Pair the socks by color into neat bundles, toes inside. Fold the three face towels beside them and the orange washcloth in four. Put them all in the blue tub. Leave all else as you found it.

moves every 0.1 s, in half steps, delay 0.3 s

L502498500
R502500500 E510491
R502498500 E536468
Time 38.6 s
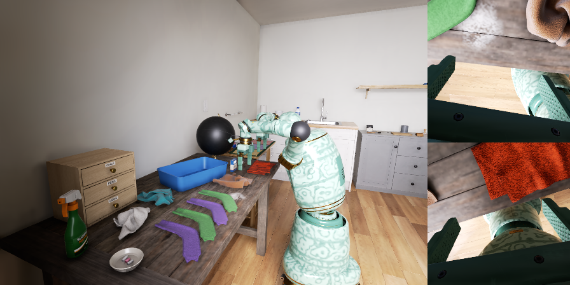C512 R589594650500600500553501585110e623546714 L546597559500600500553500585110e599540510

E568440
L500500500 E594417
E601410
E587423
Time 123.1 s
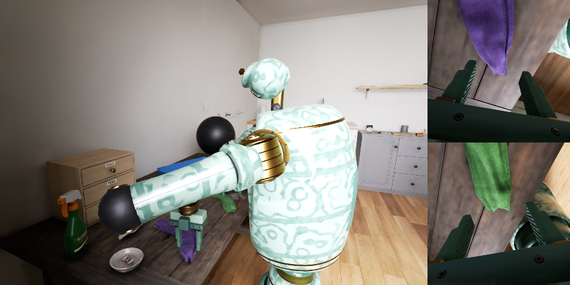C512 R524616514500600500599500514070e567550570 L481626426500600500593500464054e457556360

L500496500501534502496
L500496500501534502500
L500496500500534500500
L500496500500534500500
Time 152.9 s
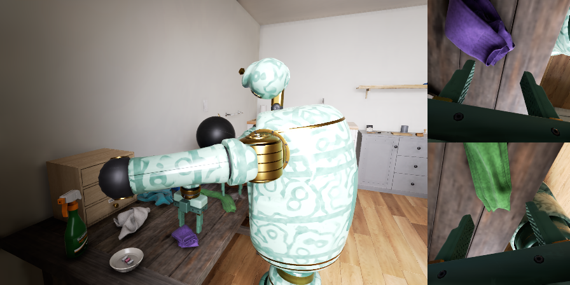C512 R524616514500600500599500514070e567549570 L480617441497600506591505458062e451544375

L494490512498464496500
L494490512498464496506
L493490512499464498500
L493492512499462498506
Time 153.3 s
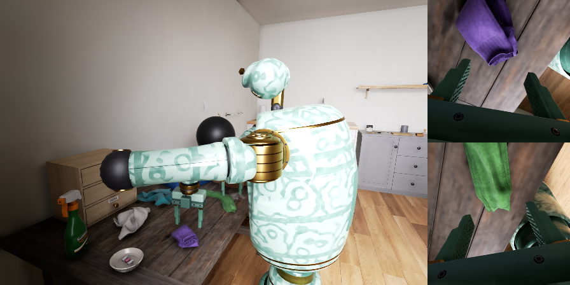C512 R524616514500600500599500514070e567549570 L479614443497600503599503485073e451541379

L493494514498462496500
L493494514498464496505
L493496514498464496500
L493498514499466498500
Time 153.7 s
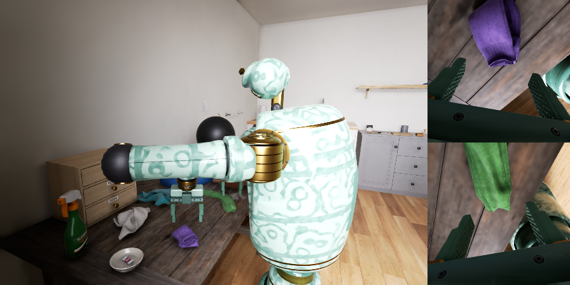C512 R524616514500600500599500514070e567549570 L477613446498600501599502513085e450539382

L495498509499480498500
hold
L502500499500500500500
hold
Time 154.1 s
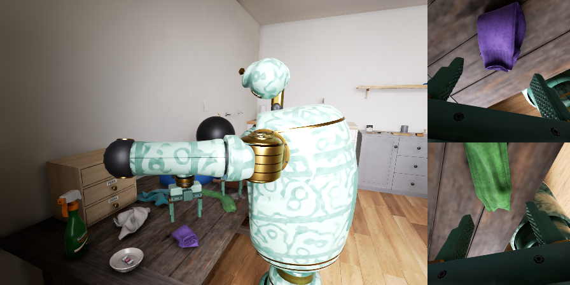C512 R524616514500600500599500514070e567549570 L476612449500600500593500538090e450537385

hold
R501500497500484500500 L500498500
R500500496502470499496
R499500494502464499500
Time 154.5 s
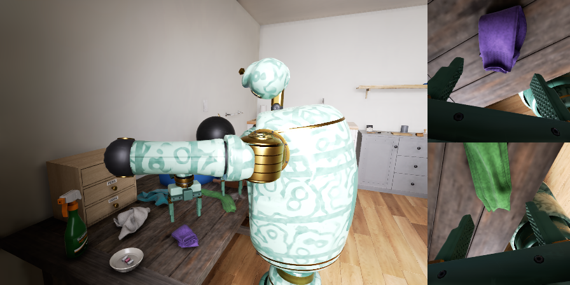C512 R524616514500600500599500514070e567549570 L476612449500600500592500539090e450537385

R499502494502464499500
R500504496502464499500
R500506496501464497497
R498506496501464497500
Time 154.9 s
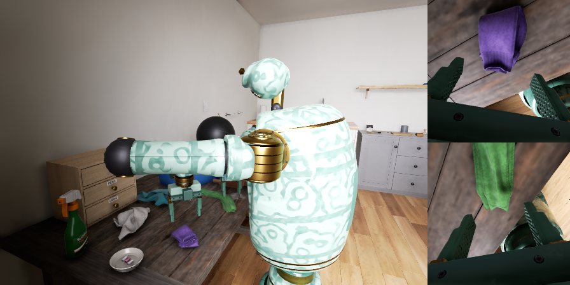C512 R524617513501600501594499535066e565550570 L476612449500600500592500539090e450537385

R498506496502464499500
R501506497502464499500
R501508497502464499496
R500510496500464500500
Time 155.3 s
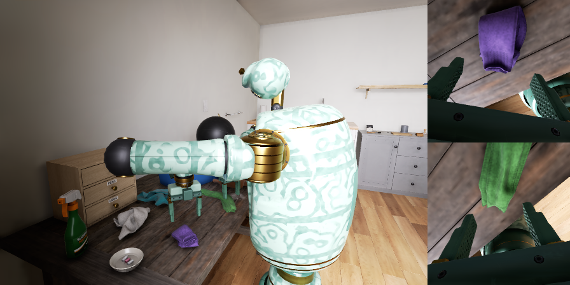C512 R524618512502600503581497559063e563552569 L476612449500600500592500539090e450537385

R500510496500464500500
R499508498502464499500
R501510497501466497497
R501512497501466497500
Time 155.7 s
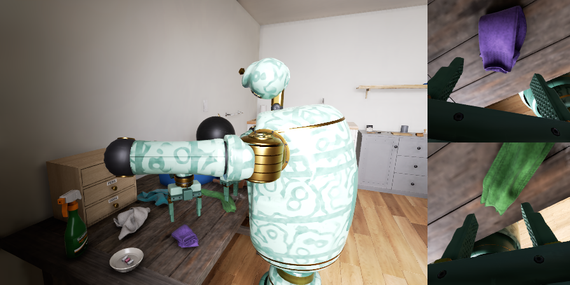C512 R524620511501600504561496579059e562554568 L476612449500600500592500539090e450537385

R501512497502464499500
R499512498502464499500
R499512498502464499496
R500514500502464499500
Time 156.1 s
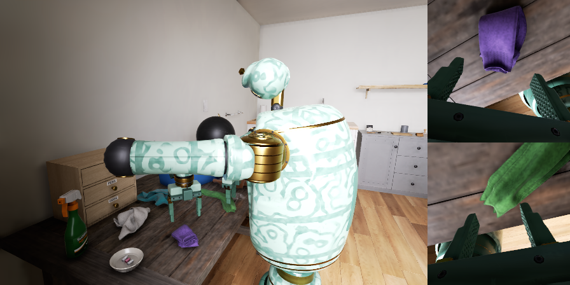C512 R523623511501600505538495592056e561556568 L476612449500600500592500539090e450537385

R502514499502466499500
R502518499502470499500
R502522499502474499500
R500524500502478499500
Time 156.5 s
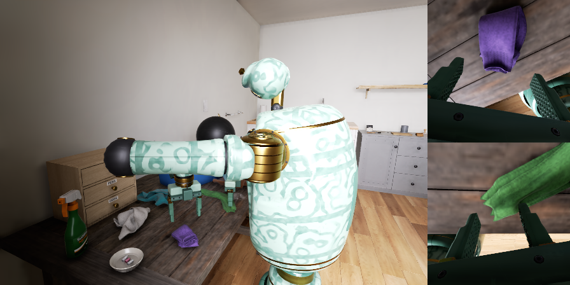C512 R523626511500600507511493599052e560558567 L476612449500600500592500539090e450537385

R500524500502480499497
R501520497502488499497
R501516497500496500500
R502516499
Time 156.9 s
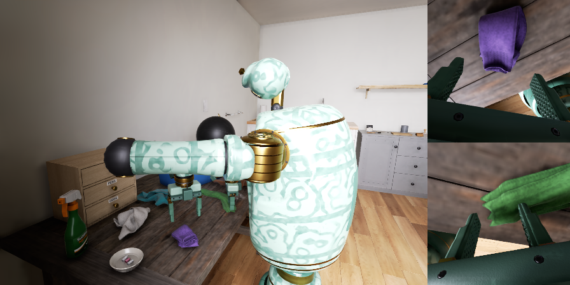C512 R523631511499600509492491599051e560561566 L476612449500600500592500539090e450537385

R501514502
hold
hold
hold
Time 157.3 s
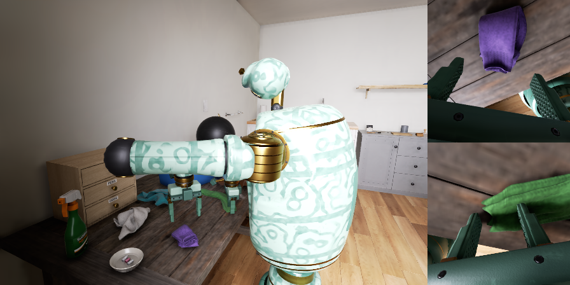C512 R523635510499600509488491599049e560563565 L476612449500600500592500539090e450537385

R500504500500500500495
hold
hold
hold
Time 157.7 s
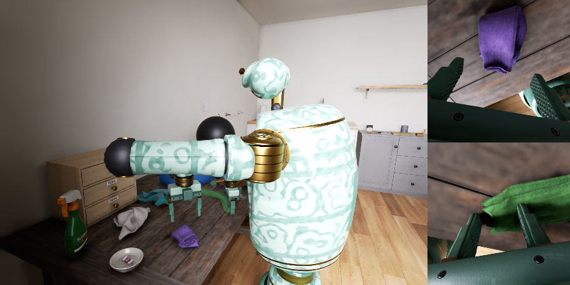C512 R523635510499600508488492599047e561563565 L476612449500600500592500539090e450537385

R502502499502500499496
hold
R502502499500500500497
hold
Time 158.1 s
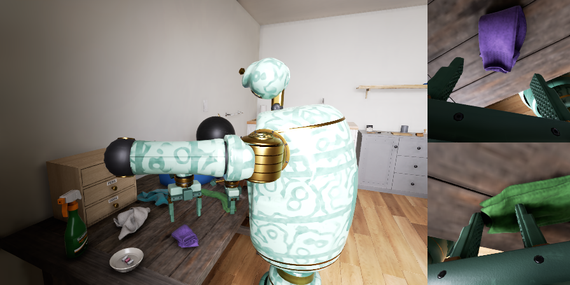C512 R523635510499600509487491599040e560563565 L476612449500600500592500539090e450537385

hold
hold
R501502502500502500496
hold
R500502500500500500497
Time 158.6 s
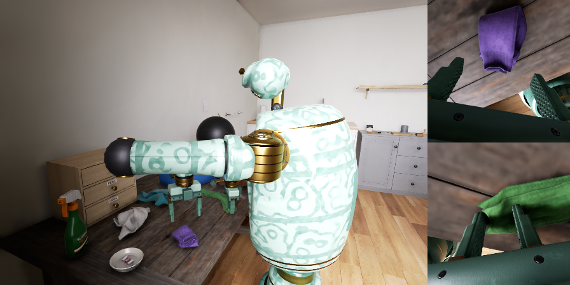C512 R523635510499600509487491599037e560563565 L476612449500600500592500539090e450537385

hold
R502502499
hold
R502502499500500500496
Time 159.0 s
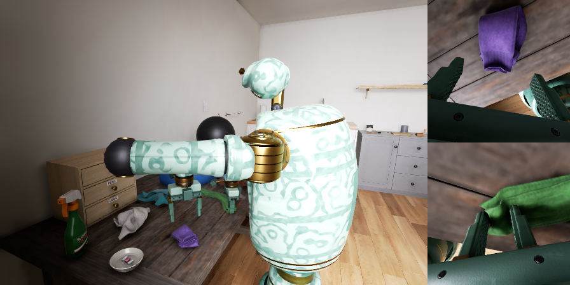C512 R523635511499600509488491599030e560563565 L476612449500600500592500539090e450537385

hold
R502502499500500500497
hold
hold
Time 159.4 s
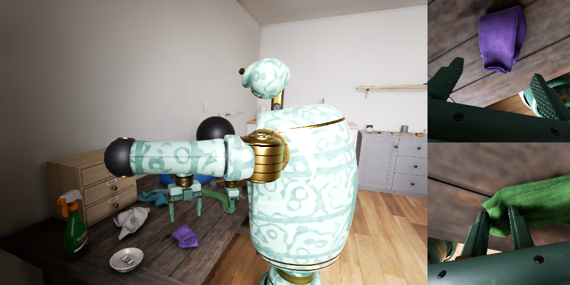C512 R523635511499600509487491599026e560563565 L476612449500600500592500539090e450537385

hold
R501502497499500498496
hold
R502502499498500501497
hold
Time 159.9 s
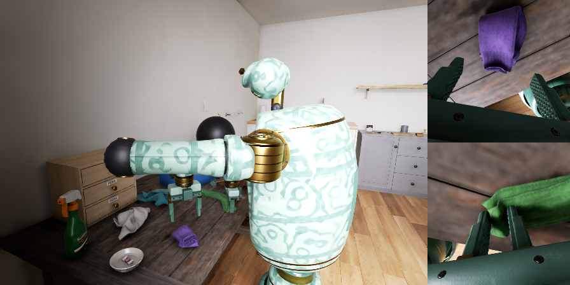C512 R523635511499600510487490599020e560563565 L476612449500600500592500539090e450537385

hold
hold
R502504499499502498496
hold
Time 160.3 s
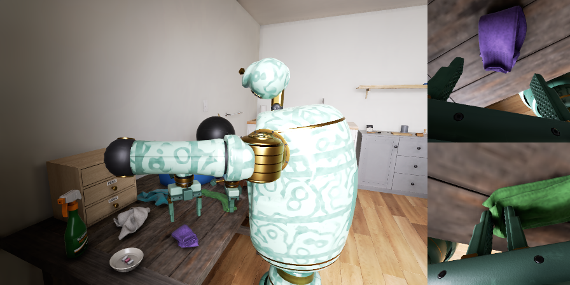C512 R523635511499600509487491599017e560563565 L476612449500600500592500539090e450537385

R501502497500500500497
hold
R502504499498500501497
hold
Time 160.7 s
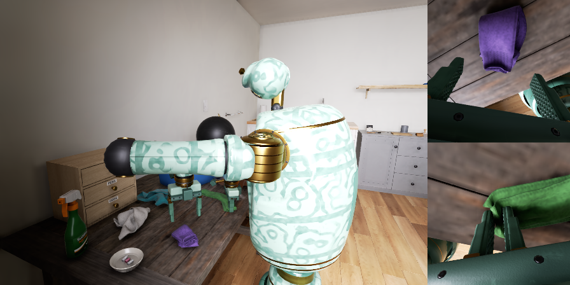C512 R523635511499600509488490599011e560563565 L476612449500600500592500539090e450537385

R504504498499500498497
hold
hold
hold
